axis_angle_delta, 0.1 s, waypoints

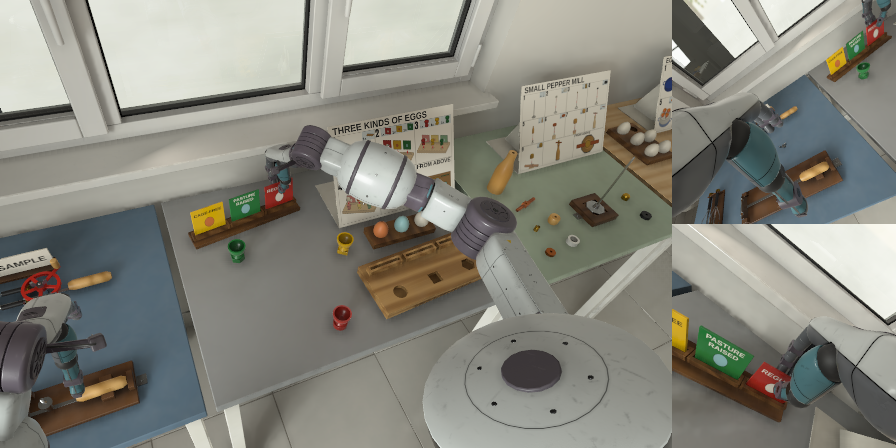R 1001 -13 109, 4 1 -100, 99 14 4, 12, tips 22 40 153, 30 72 155, 6 73 154. L 580 507 261, 0 0 -100, -100 0 0, 119, tips 21 14 152, 30 -130 154, 6 -130 154. Base. Camera 110 312 1022, 57 -34 -75, -41 -91 10

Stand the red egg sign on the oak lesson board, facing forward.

right position: 0.0 0.0 -1.0; rotation: 0.05 -0.07 -1.00 0.5; gripper: 0.4; thumb: -0.1 0.3 0.0; index: 0.0 -0.5 0.0; middle: 0.0 -0.5 0.0
left position: 0.0 0.0 0.0
base: 0.0 0.0 0.0
